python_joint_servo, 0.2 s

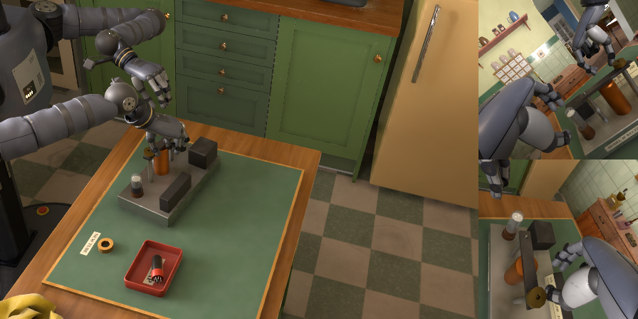R joints 119 49 -108 103 -82 54 -162, 560 -158 165, 0 0 -100, 81 59 0, 32, tips 16 26 124, 23 73 126, 6 73 125, -10 40 66, -22 39 59. L joints 80 35 -71 135 27 -81 70, 489 6 182, 49 -23 -84, -76 36 -54, 38, tips 14 -20 124, 23 -73 126, 6 -73 125, -10 -41 66, -21 -39 60. Torso joints 610. Camera 880 -1163 1073, -10 74 -66, 98 19 7
right.servo_j([2.072, 0.859, -1.892, 1.805, -1.436, 0.940, -2.820])
right.gripper.move(0.032)
right.move_thumb(0.016, 0.026, 0.124)
right.move_index(0.023, 0.073, 0.126)
right.move_middle(0.006, 0.073, 0.125)
right.move_ring(-0.010, 0.040, 0.066)
right.move_little(-0.022, 0.039, 0.059)
left.servo_j([1.399, 0.616, -1.245, 2.360, 0.476, -1.408, 1.228])
left.gripper.move(0.038)
left.move_thumb(0.014, -0.020, 0.124)
left.move_index(0.023, -0.073, 0.126)
left.move_middle(0.006, -0.073, 0.125)
left.move_ring(-0.010, -0.041, 0.066)
left.move_little(-0.021, -0.039, 0.060)
torso.move(0.610)

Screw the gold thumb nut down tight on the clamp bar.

right.servo_j([2.087, 0.924, -1.899, 1.855, -1.437, 0.949, -2.838])
right.gripper.move(0.035)
right.move_thumb(0.013, 0.022, 0.124)
right.move_index(0.024, 0.073, 0.126)
right.move_little(-0.021, 0.039, 0.060)
left.servo_j([1.396, 0.619, -1.246, 2.363, 0.473, -1.406, 1.229])
left.move_thumb(0.015, -0.020, 0.124)
left.move_index(0.023, -0.074, 0.126)
left.move_ring(-0.010, -0.041, 0.065)
left.move_little(-0.022, -0.039, 0.059)
torso.move(0.611)
